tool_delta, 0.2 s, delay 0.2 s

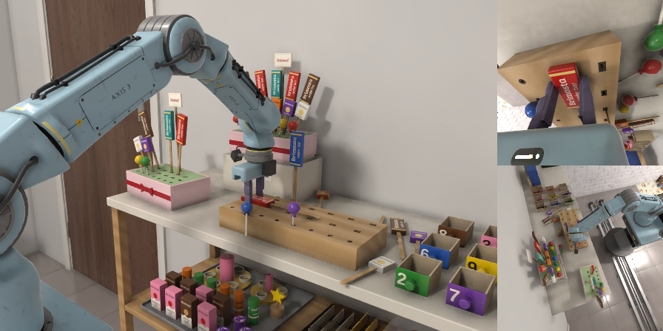R 25 330 1002, 0 100 0, 64 0 77, 31. Base. Camera 391, 0 25 97, 100 -1 0

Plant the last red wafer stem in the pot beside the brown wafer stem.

R500500484500500500494 B500500500
